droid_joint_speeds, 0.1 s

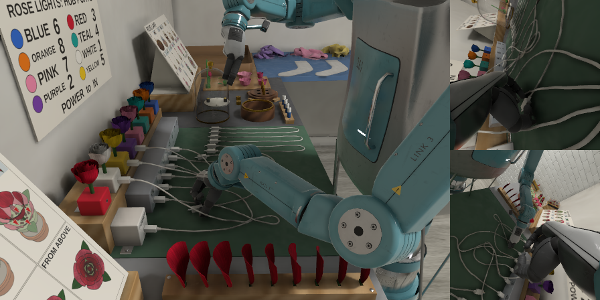R joints 53 68 -43 125 96 -67 -46, 398 -220 257, 24 -1 -97, 0 100 -1, 9, tips 18 30 106, 18 64 108, 6 44 74. L joints 31 9 -57 85 13 -48 -22, 480 -27 1, 44 14 -89, -31 95 0, 8, tips 17 -30 106, 18 -63 108, 6 -44 74. Torso joints 329. Base. Camera 388 608 512, 3 -88 -48, -100 -1 -3

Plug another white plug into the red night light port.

[0.00, 0.00, 0.00, 0.00, 0.00, 0.00, 0.00, 0.90, 0.000, 0.000, 0.000, 0.000, 0.000, 0.000, 0.000, 0.000, 0.000, -0.02, 0.03, 0.00, 0.04, -0.01, 0.00, 0.00, 0.91, 0.000, 0.000, 0.000, 0.002, -0.010, 0.001, 0.000, 0.000, 0.000, 0.000, 0.000, 0.000, 0.00]
